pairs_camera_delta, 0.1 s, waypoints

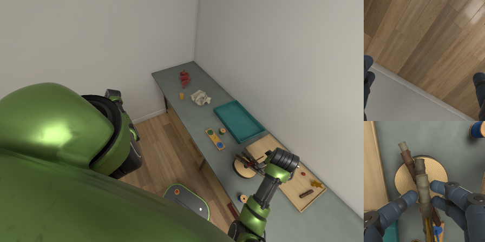R 446 255 684, -6 59 81, -85 40 -36, 16, tips 0 -17 145, 12 16 147, -12 16 146. L -485 7 943, 0 57 82, -53 70 -48, 126, tips 0 75 145, 12 -74 147, -12 -74 147. Base. Camera 876, 0 -56 -83

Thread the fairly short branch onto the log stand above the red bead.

R: position x=+0 y=+0 z=-1 rotation rx=+0.2 ry=+0.2 rz=+0.2 grip=+10 thumb thumb_x=+0 thumb_y=-5 thumb_z=+0 index index_x=+0 index_y=+6 index_z=+0 middle middle_x=+0 middle_y=+5 middle_z=+0 | L: position x=+0 y=+1 z=+0 | base forward=+0 left=+0 turn_left=+0.0
